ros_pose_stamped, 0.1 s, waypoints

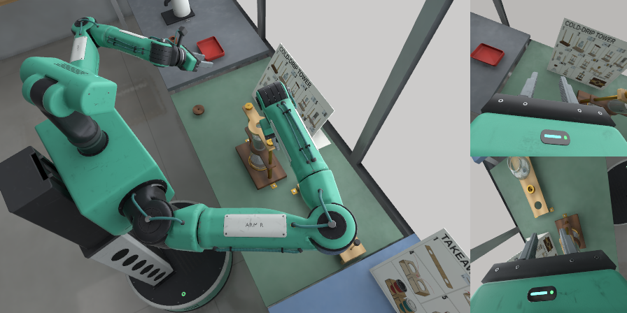R 519 -223 357, 10 -21 -97, -89 41 -18, 46. L 546 264 350, 77 -2 -64, -2 -100 1, 46. Base. Camera 122 -582 1215, 25 43 -87, 79 -61 -8
right_pose: {position: {x: 0.5194, y: -0.2225, z: 0.3574}, orientation: {x: 0.531, y: -0.839, z: 0.117, w: 0.013}}
right_gripper: {position: 0.0464}
left_pose: {position: {x: 0.5461, y: 0.2640, z: 0.3497}, orientation: {x: 0.905, y: -0.008, z: 0.424, w: 0.008}}
left_gripper: {position: 0.0458}
base: {forward: 0.0000, left: 0.0000, turn_left: 0.000}

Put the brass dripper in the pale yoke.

right_pose: {position: {x: 0.5234, y: -0.2570, z: 0.3627}, orientation: {x: 0.637, y: -0.749, z: 0.181, w: 0.025}}
left_pose: {position: {x: 0.5456, y: 0.2634, z: 0.3503}, orientation: {x: 0.906, y: -0.013, z: 0.422, w: 0.007}}
base: {forward: 0.0004, left: -0.0005, turn_left: 0.001}
